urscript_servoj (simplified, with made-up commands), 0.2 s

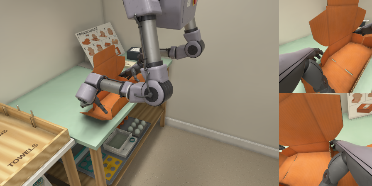R joints -27 -3 109 43 -56 10, 286 -98 792, -12 79 -61, 96 -7 -28, 96, tips 15 -38 106, 29 131 105, 5 133 106, -19 133 102, -45 125 82. L joints -25 14 113 48 -61 -18, 290 202 799, -20 -41 -89, -92 38 3, 96, tips 15 26 116, 28 -122 114, 5 -121 116, -17 -119 114, -42 -112 96. Torso joints 624. Base. Camera -287 881 1430, 37 -76 -53, -90 -44 -1
right: servoj([-0.4735, -0.0513, 1.9025, 0.7503, -0.9786, 0.1752])
right: rq_move(0)
right: set_thumb([0.015, -0.038, 0.106])
right: set_index([0.029, 0.131, 0.105])
right: set_middle([0.005, 0.133, 0.106])
right: set_ring([-0.019, 0.133, 0.102])
right: set_little([-0.045, 0.125, 0.082])
left: servoj([-0.4327, 0.2367, 1.9672, 0.8426, -1.0712, -0.3142])
left: rq_move(0)
left: set_thumb([0.015, 0.026, 0.116])
left: set_index([0.028, -0.122, 0.114])
left: set_middle([0.005, -0.121, 0.116])
left: set_ring([-0.017, -0.119, 0.114])
left: set_little([-0.042, -0.112, 0.096])
set_torso([0.624])
set_base([0.000, 0.000, 0.0000])

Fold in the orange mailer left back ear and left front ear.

right: servoj([-0.4768, -0.0428, 1.8819, 0.7925, -0.9461, 0.1269])
right: set_thumb([0.004, -0.032, 0.109])
right: set_index([0.029, 0.130, 0.105])
right: set_little([-0.046, 0.127, 0.079])
left: servoj([-0.4982, 0.2019, 2.0005, 0.8222, -1.0403, -0.3397])
left: set_thumb([0.015, 0.024, 0.117])
left: set_index([0.028, -0.123, 0.112])
left: set_middle([0.005, -0.116, 0.120])
left: set_ring([-0.016, -0.114, 0.118])
left: set_little([-0.041, -0.108, 0.099])
set_base([0.000, 0.000, -0.0003])
